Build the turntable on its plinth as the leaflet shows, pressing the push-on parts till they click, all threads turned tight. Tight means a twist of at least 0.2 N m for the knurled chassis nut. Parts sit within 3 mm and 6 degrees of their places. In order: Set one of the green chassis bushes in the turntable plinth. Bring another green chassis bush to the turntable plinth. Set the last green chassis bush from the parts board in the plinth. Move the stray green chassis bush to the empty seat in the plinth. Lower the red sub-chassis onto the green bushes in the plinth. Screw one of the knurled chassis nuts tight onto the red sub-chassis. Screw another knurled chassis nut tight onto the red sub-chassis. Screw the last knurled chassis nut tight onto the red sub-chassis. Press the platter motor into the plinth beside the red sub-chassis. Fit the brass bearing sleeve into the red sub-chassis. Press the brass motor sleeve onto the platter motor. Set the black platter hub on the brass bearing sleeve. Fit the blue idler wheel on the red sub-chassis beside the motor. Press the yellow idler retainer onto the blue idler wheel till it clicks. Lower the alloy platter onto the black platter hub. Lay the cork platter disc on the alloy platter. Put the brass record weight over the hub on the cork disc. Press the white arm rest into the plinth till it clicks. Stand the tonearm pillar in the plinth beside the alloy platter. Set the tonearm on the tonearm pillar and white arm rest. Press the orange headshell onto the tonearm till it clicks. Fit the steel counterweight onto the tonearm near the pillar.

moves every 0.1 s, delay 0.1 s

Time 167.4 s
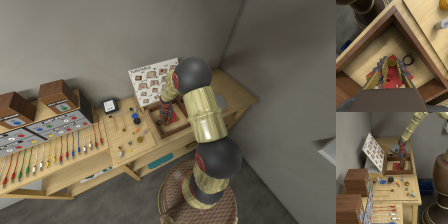C553 R496708380500600500402500521025e518555321

R501499499500544500500
R501499499500553499500
R501499499500554499500
R501499499500555500500
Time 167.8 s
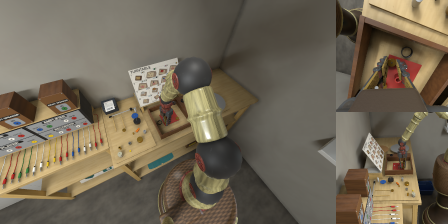C553 R496708380500600500441500580025e518555320

R501499499500555500500
R501499499500555500500
R501499499500555500500
R500499499500555500500
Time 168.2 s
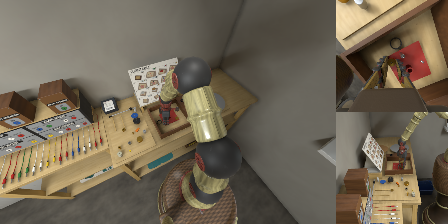C553 R496708380500600500519500598025e518555320

R500499499500555499500
R500499499500555499500
R500499499501555500500
R500499499501555500500
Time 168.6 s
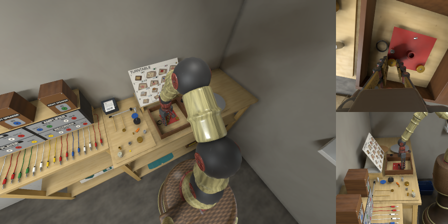C553 R496708380501600500585499552025e518555321

R500499499501552500500
R500499500500532500500
R500499500500511500500
hold
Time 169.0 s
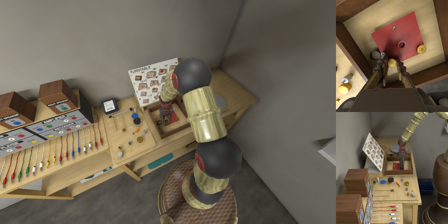C553 R496708380501600499600499505025e518556321

hold
R500499500500500500510
R500499500500500500506
hold
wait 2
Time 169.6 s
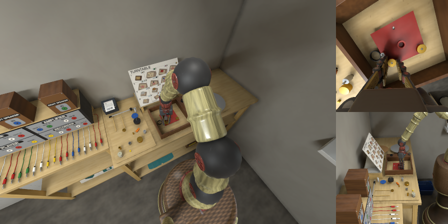C553 R496708380501600499600499505031e518556321

hold
R502498499501496500500
R502498499501477500500
R501498499500456500500
